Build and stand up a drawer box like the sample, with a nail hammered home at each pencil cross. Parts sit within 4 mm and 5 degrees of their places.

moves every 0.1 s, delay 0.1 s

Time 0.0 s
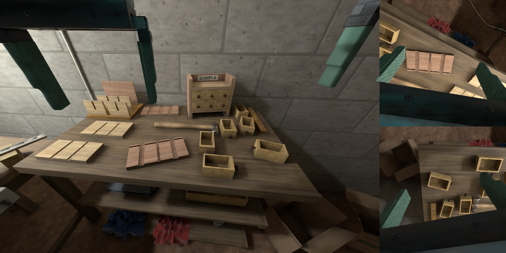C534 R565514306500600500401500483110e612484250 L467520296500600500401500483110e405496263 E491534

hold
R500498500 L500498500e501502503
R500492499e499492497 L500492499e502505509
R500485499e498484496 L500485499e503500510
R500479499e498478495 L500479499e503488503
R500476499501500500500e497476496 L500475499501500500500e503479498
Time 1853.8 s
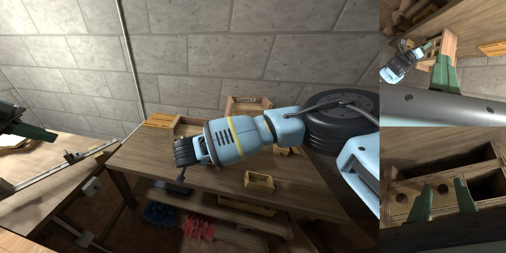C534 R501606347514579560403500524035e563531302 L403558321564572527462500592000e360569248 E499535

R495475482e500482496
R497473478499500500500e501477494
R510476474495499498500
R526483469489499495500
R538487470486498494500
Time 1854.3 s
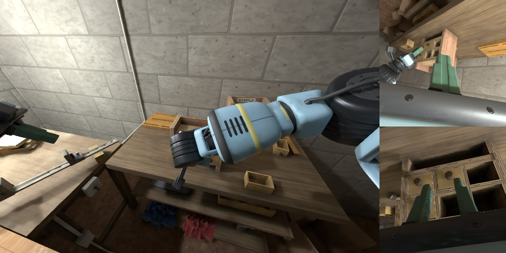C534 R506594334516582554403505523035e568521299 L403559321565572527462500592000e360569248 E499535

R546494472484498494500
R550499479485500495500e543495488
R552502488487501497500e543499486
R551506500491503501500e547505484
R550510509495506504500e546510483
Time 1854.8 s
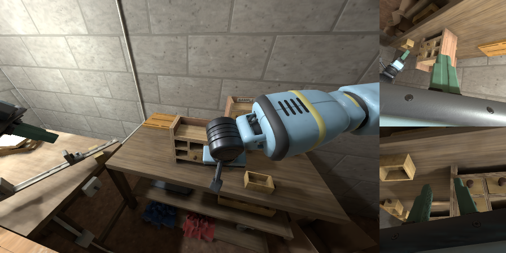C534 R531593326521592534403515520035e592519292 L403559321565572527462500592000e360569248 E499535

R550513514498507505500
R548512516499506506500
R548512517499506506500
R548512517499507506500
R548512517499507506500e530513477
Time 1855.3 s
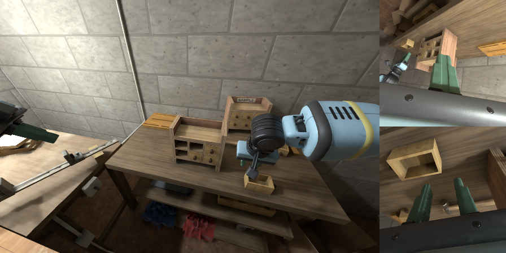C534 R558600335514595528405505532035e614528281 L403559321564572527462500592000e359569248 E499535

R548511518498506506500e524510479
R547509519498506505500
R546507521497505504500
R544503525495503504500
R543500528494502503500
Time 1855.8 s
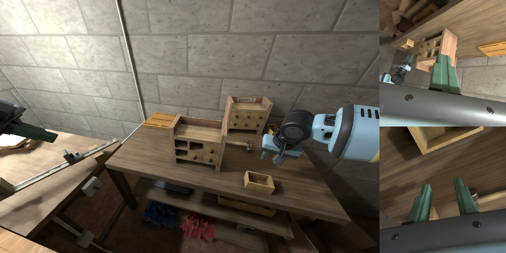C534 R583603346507597521408498540035e623534273 L403558321564572527461500592000e359569248 E499535

R542498529493502502500e493503509
R541498529493501502500e487502515
R539497528494501502500e484503517
R537498525494501502500
R532501523495500501500
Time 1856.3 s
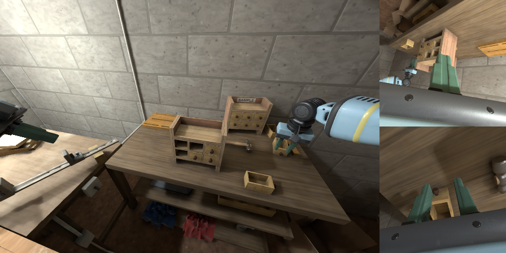C534 R604603361502600509409499543035e616537281 L403559321564572527462500592000e359569248 E499535

R526508519495500501500
R517514513
R508517506
R503513501
R501505500
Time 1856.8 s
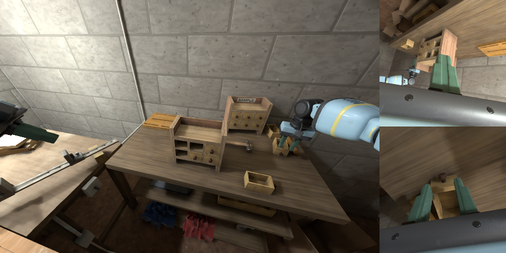C534 R612609367501600504409499542035e608544288 L403559321564572527462500592000e359569248 E499535

hold
hold
R500509500499501500500
R500517500
R500522500
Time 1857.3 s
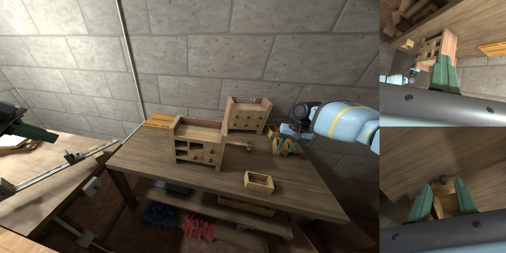C534 R612613367501600503410500543035e608546289 L403559321564572527462500592000e360569248 E499535

R500522500
R500519500
R500514500
R501507500
hold
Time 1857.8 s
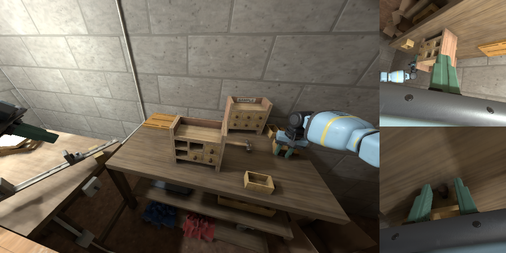C534 R612622367501600503410500543035e606551290 L403559321564572527462500592000e360569248 E499535

hold
R499500501500500500465
hold
R500500500
hold
hold
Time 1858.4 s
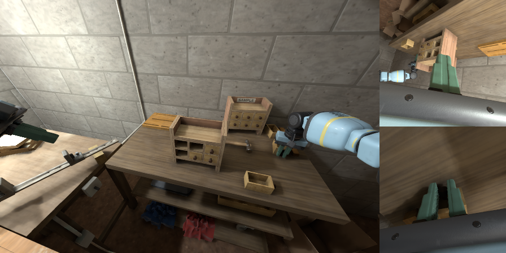C534 R612622367501600503410500543014e606551290 L403559321564572527462500592000e360569248 E499535

hold
R500491500
R499481500e503486499
R498469499
R496463494499500500500
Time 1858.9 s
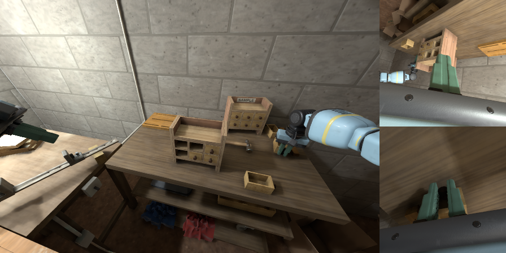C534 R612616367501600503410500543014e608546289 L403558321564572527462500592000e359569248 E499535

R485468482496501498500
R473480470494501495500
R467487463493501494500
R466490460492501494500e509482490
R466491460491502494500e505484493
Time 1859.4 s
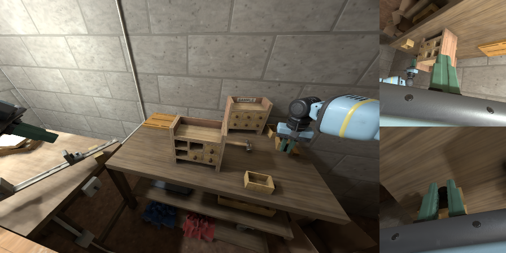C534 R600603353509599495411510544014e615535282 L403558321565572527462500592000e360569248 E499535

R465491460492502494500e500486496
R465492461492501495500
R464492461492501495500
R463492462493501496500
R461494465495500497500e492490504
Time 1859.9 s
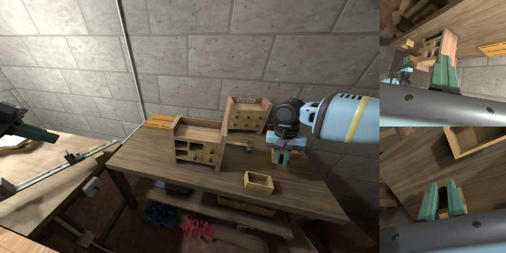C534 R582599332519596481414526544014e614530281 L403559321564572527462500592000e360569248 E499535

R456498470499499500500
R453501475503497503500
R451504478506496506500
R450505480507496508500e491497506
R450506481507496508500e488496508
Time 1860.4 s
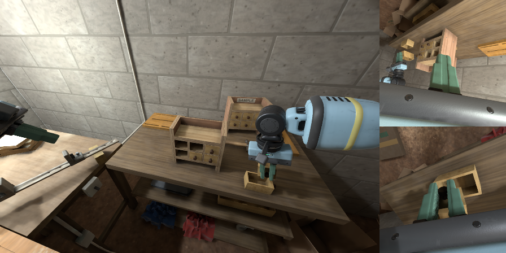C534 R558599317517598486411521540014e610527284 L403559321564572527462500592000e360570248 E499535

R450505482508496508500e486499510
R449505482508496508500e483499512
R450505483507496507500e478497514
R449501489506495506500e469496517
R448497496505495505500e463496518
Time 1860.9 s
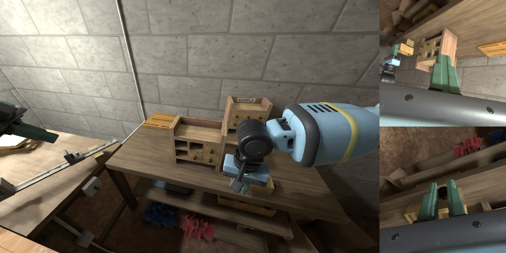C534 R531601308504600500406504535014e598525291 L403559321564572527462500592000e359569248 E499535

R448492503502495503500e459497518
R450489509500495501500e456496516
R452486511500495500500
R455487511501496500500
R463490513501497500500
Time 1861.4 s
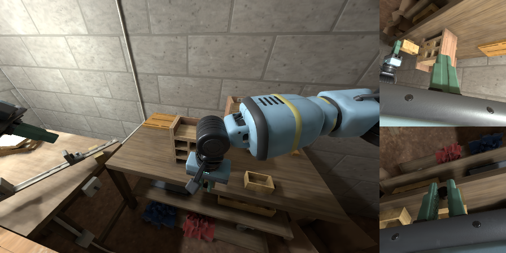C534 R504596310501600503403500526014e575523299 L403559321564572527462500592000e360569248 E499535

R473492515500497500500
R487495516
R498498515
R502500510
hold
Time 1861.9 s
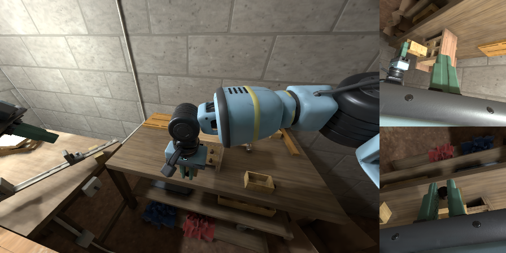C534 R494593318501600503403500523014e568524300 L403559321564572527462500592000e360569248 E499535

hold
hold
R502502503503499499500
R503505506506499499500e499496499
R503508507507499498500e498496499
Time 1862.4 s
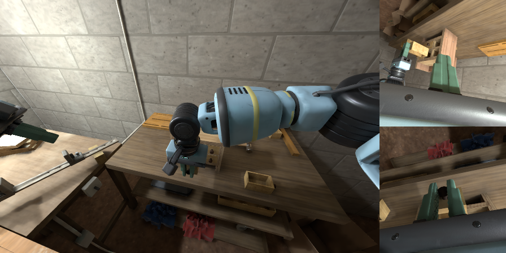C534 R495595319502600507403500522014e568524300 L403559321564572527462500592000e359569248 E499535

R503508508508499498500e497496499
R502507507507500498500
R502504506505500499500
hold
hold
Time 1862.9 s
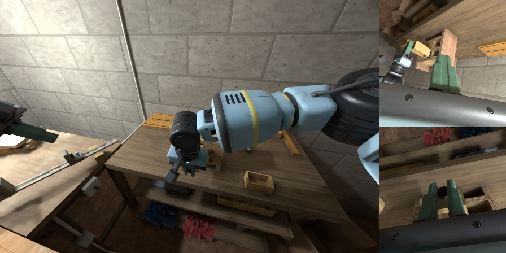C534 R496597323504598517402500522014e567523300 L403558321564572527462500592000e360569248 E499535

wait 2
R500500501
hold
R501500502
R501500502
R500500502
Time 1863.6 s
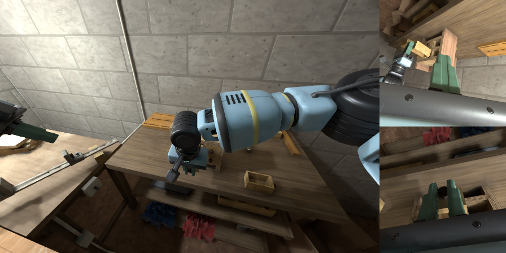C534 R496597323504598517402500522014e567523300 L403558321564572527462500592000e360569248 E499535

R500500502
R500501502
hold
R501501501
R501500501499500500500
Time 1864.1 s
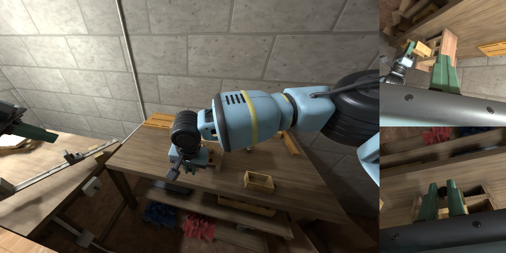C534 R497598324504598517402500522014e567523300 L403559321564572527462500592000e360569248 E499535

R500498501498500500500
R500497501497500500500
R500496501496500501500
R501496501495500501500
R501495501495500501500
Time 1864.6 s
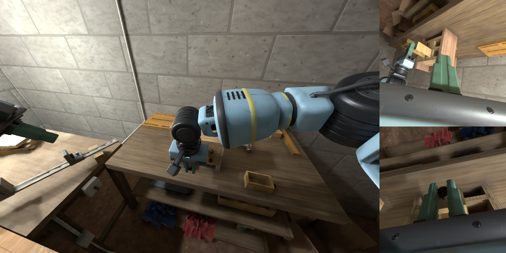C534 R497596325503599511402501522014e568524300 L403558321564572527462500592000e360569248 E499535

R500495502495500501500
R500495502496500501500
R501496503497500501500
R501498504
R501499504
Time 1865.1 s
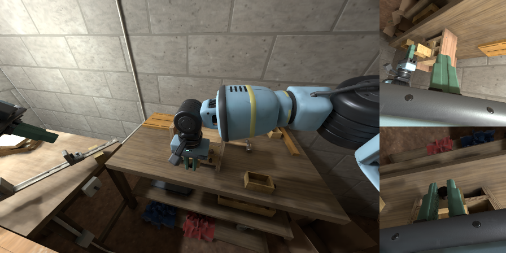C534 R497594326501600504402500522014e569526300 L403558321564572527462500592000e360569248 E499535

hold
hold
R500500500500501500508
R500500502
R501500504
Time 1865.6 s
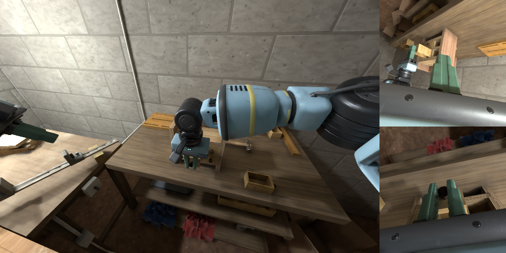C534 R497594327501600504402500522015e568526301 L403558321564572527462500592000e360569248 E499535

R501500505
R502500506
R501500505
R501500505
R501500506
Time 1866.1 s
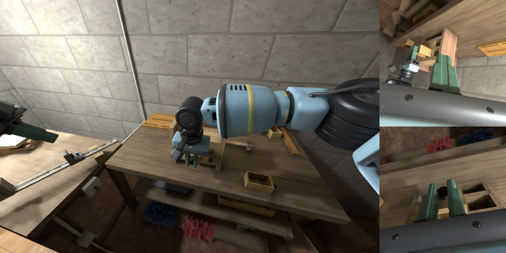C534 R498594330501600504402500522015e568526301 L403558321564572527462500592000e360569248 E499535

R502500506
R501500505
R501500505
R501500505
R502500506
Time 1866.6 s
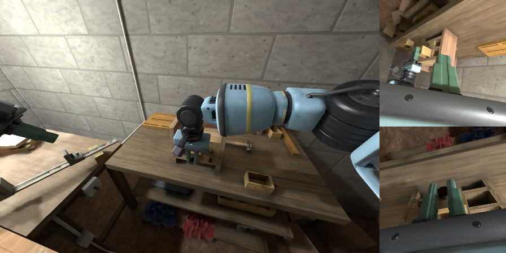C534 R498594333501600504402501522015e568527301 L403558321564572527462500592000e360569248 E499535

R502500506e498498500
R501500506
R501500505
R502502505
R502500506
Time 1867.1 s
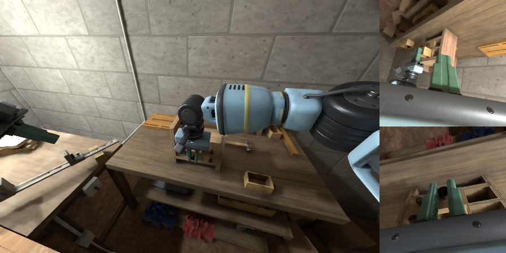C534 R499595336501600504402500522015e567528301 L403559321564572527462500592000e360569248 E499535

R501500505
R500500503
hold
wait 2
R501500502
R501500504
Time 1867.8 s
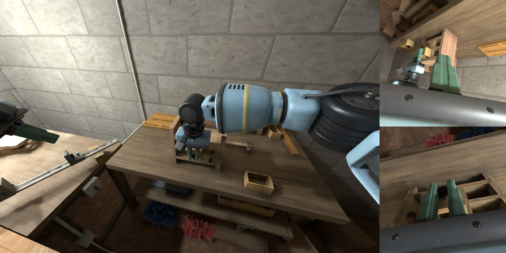C534 R499595337501600504402500522015e567528301 L403559321564572527462500592000e360569248 E499535

R501500505
R501500505
R501500505
R501500506
R501500506
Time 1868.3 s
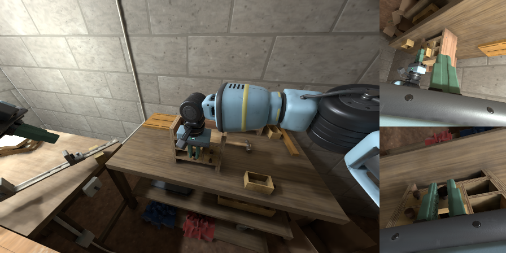C534 R500595340501600504403500522015e566529302 L403559321564572527462500592000e360569248 E499535

R501500505
R501500505
R502500505
R502500505
R501500506
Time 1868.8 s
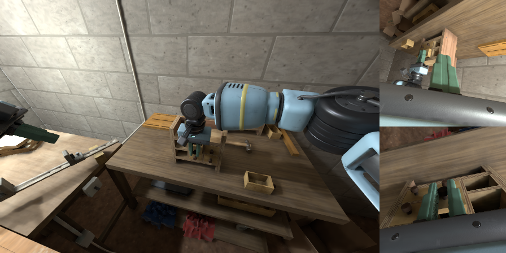C534 R501595343501600504402500522015e566530302 L403559321564572527462500592000e360569248 E499535

R501500506
R501500505
R502500505
R501500505
R501500504
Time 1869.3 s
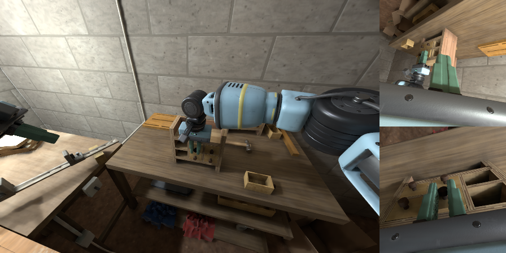C534 R501595346501600504402500522015e565531302 L403559321564572527462500592000e360569248 E499535

hold
hold
hold
R500500500500500500520
hold
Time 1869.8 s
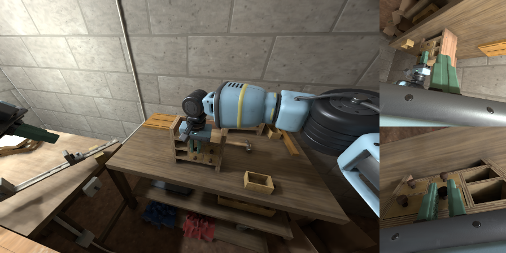C534 R502595347501600504402500522021e565531302 L403559321564572527462500592000e360569248 E499535

hold
hold
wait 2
R499490499
R499479499e498487497 Le499500500
R499468499e497481496
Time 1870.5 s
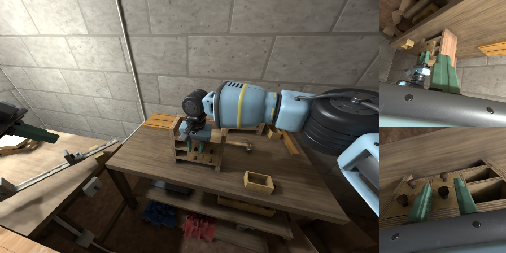C534 R501592346501600504402500522035e565528302 L403559321564572527462500592000e359569248 E499535

R503465497500499499500
R515470492501493500500
R531482485500487500500
R542491480500484501500
R546498478500482501500e553496485
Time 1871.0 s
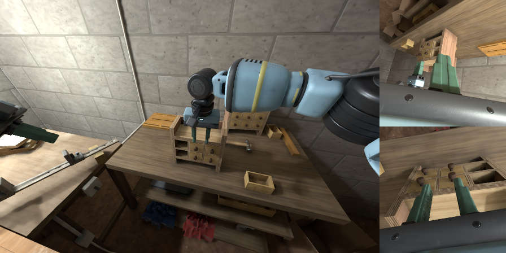C534 R510577342501600505400500509035e579521297 L403559321565572527462500592000e359569248 E499535

R546501478500481500500
R546501478500481500500
R546502478500482500500
R547502478500482501500
R547502478500481501500e545507470
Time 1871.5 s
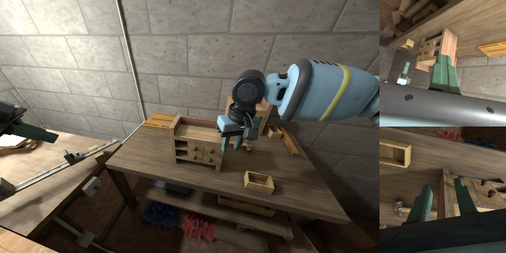C534 R536578330498600506403500475035e606524286 L403559321565572527462500592000e359569248 E499535

R546502478501481500500
R542504482501482501500
R538508487502482502500
R534513493503482504500
R529517498504483505500
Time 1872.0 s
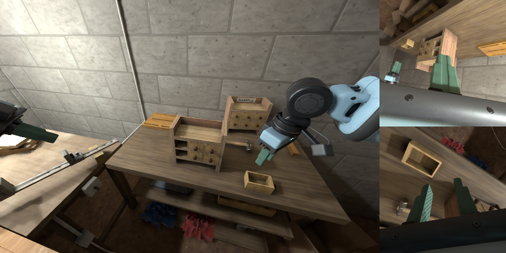C534 R559580321492599508418498443035e626531269 L403558321565572527462500592000e359569248 E499535

R526519501505483506500
R524520502505483506500
R524520503505484506500
R524519503505484506500
R525519502505483506500
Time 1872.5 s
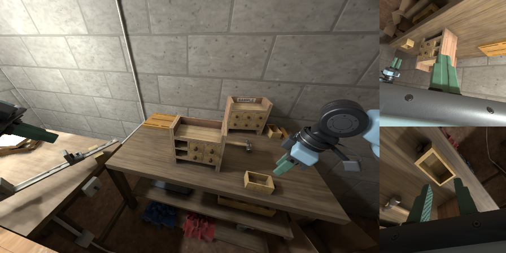C534 R572591321478597512440496420035e636541255 L403559321564572527462500592000e359569248 E499535

R524519502505483506500
R524519502505483507500
R523519502505484506500
R517521502505487505500e503505492
R510523502504490504500e501503497
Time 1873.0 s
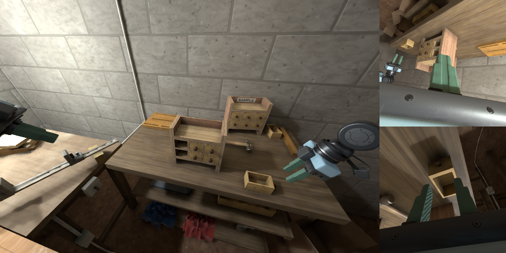C534 R585601323463592512467499406035e639546247 L403558321564572527462500592000e359569248 E499535

R502521502502494502500
R496519502
R495511502
hold
hold
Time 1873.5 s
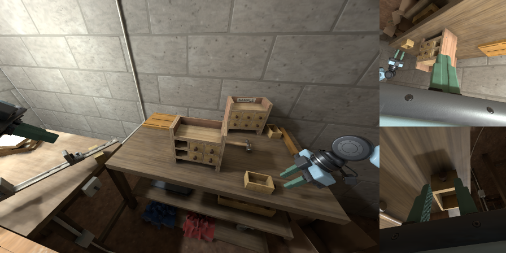C534 R585610324459591511474500403035e639547248 L403559321564572527462500592000e359569248 E499535

hold
hold
R497508500
R494516501
R492521501
R492521502
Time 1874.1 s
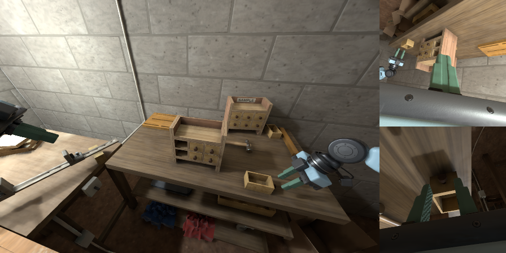C534 R583615324459591511474500403035e638549250 L403559321564572527462500592000e359569248 E499535

R493517502
R495512502
R497506501
R499502500
hold
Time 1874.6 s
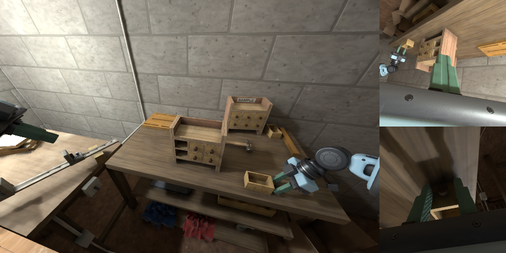C534 R581621325459591511474500403035e637550253 L403559321564572527462500592000e359569248 E499535

hold
R500500500501500501465
hold
R500500500500500500500
hold
hold
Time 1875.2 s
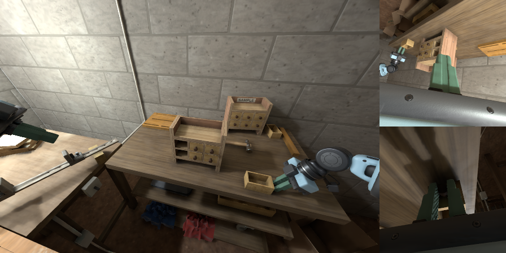C534 R581621325459590511474500403014e637550253 L403559321564572527462500592000e359569248 E499535

hold
R500490500
R499480500
R497468499500501500500
R492463498500504500500e502489495
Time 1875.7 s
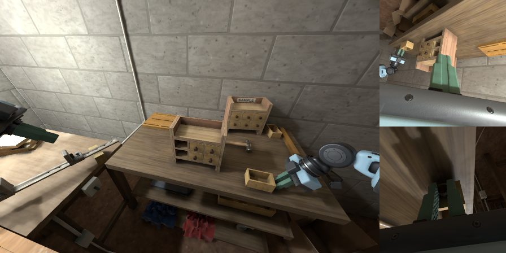C534 R580614325459591512474500404014e638548251 L403559321564572527462500592000e359569248 E499535

R479473494500510500500e501491497
R466489489500515500500e499495502
R459498487500518501500e497497507
R458499488500519501500
R459499488500519501500
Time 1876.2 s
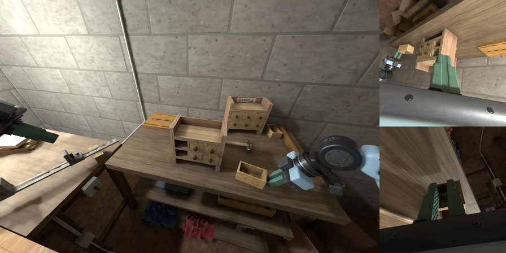C534 R563606319464591522449501414014e637545253 L403558321564572527462500592000e359569248 E499535

R457500488499519501500
R457500488499519501500
R456500489500519500500
R456500490500519500500
R456500490500519501500e463497545
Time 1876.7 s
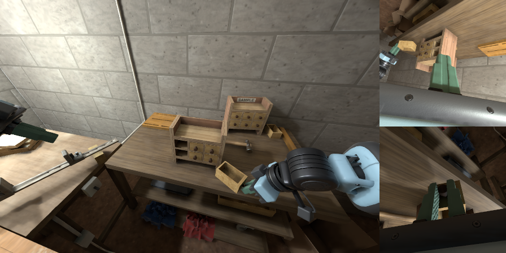C534 R540606313474591533422501437014e626544271 L403558321564572527462500592000e359569248 E499535

R455500492500520501500e456497547
R455500494499520501500e450499546
R454501498499519500500e443502544
R454500502500519500500e440502538
R454500505500519500500e438503532
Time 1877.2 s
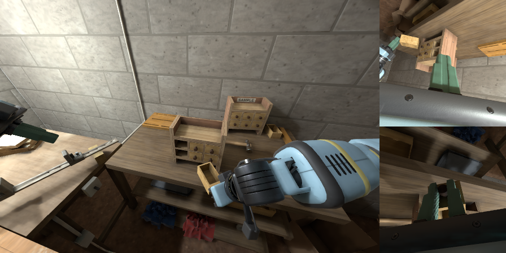C534 R515607311487591540405500469014e598544295 L403559321564572527462500592000e359569248 E499535

R454500506500519501500e438504525
R454501507500519500500e437505519
R454499509501519500500e438504513
R454500509501519500500e440505508
R457501509501517501500e445505503
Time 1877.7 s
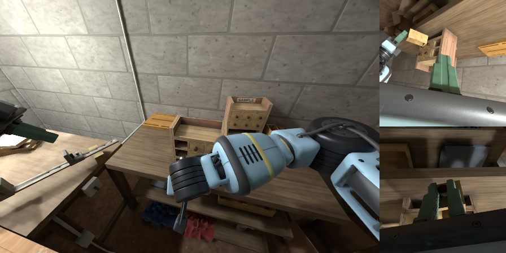C534 R490607315502591542400501505014e565546304 L403559321564572527462500592000e359569248 E499535

R464500511500515501500
R473500513500512500500
R486500516500506500500
R497500516501502500500
R502500510
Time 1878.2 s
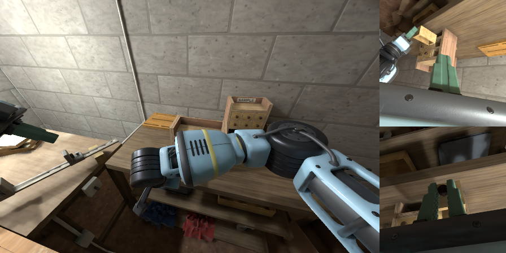C534 R479607322510591541402500522014e550548303 L403559321564572527462500592000e359569248 E499535

R502500503
hold
hold
R500500501
R501501502501500500500
R501503504503500499500
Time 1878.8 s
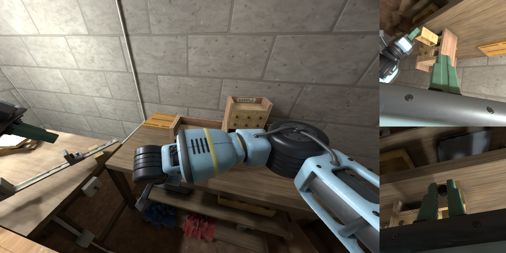C534 R479607323510590542402500522014e550548303 L403559321564572527462500592000e359569248 E499535

R501504505504500499500
R501503504504500499500
R501503504504500499500
R501503505504500499500
R501504505504500499500
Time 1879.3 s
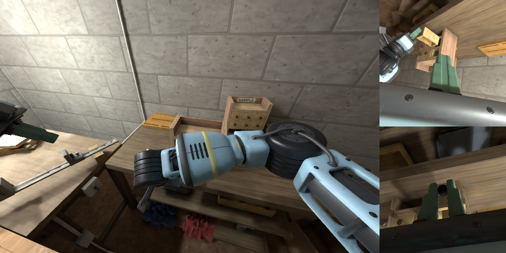C534 R479609325511587548403500522014e549549303 L403559321564572527462500592000e359569248 E499535

R502504505504500499500
R502503504504500499500
R501502503
R500501502
R500500502
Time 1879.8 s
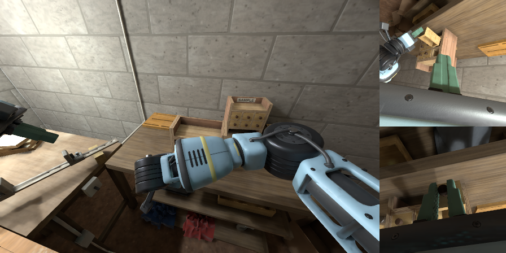C534 R480611328512584553403501522014e549549303 L403559321564572527462500592000e359569248 E499535

hold
R501500502
hold
R501500502
R500500502
